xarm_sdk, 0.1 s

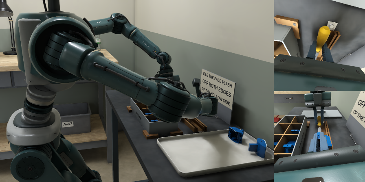R 513 -28 77, 4 95 -30, 98 3 22, 7. L 519 118 33, 5 -38 -93, 100 -2 6, 18. Base. Camera 42 -955 451, 27 92 -30, 96 -28 1
right.set_servo_cartesian([513.1, -28.3, 76.8, 144.4, -68.0, 125.3])
right.set_gripper_position(52)
left.set_servo_cartesian([518.9, 117.8, 33.4, 176.3, 21.9, 87.4])
left.set_gripper_position(142)
base.move(0.0, 0.0, 0.0)

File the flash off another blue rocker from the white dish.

right.set_servo_cartesian([512.3, -19.4, 69.2, 140.4, -70.7, 126.5])
right.set_gripper_position(0)
left.set_servo_cartesian([518.9, 117.8, 29.4, 176.5, 21.6, 87.5])
left.set_gripper_position(0)
base.move(0.1, 0.0, 0.0)
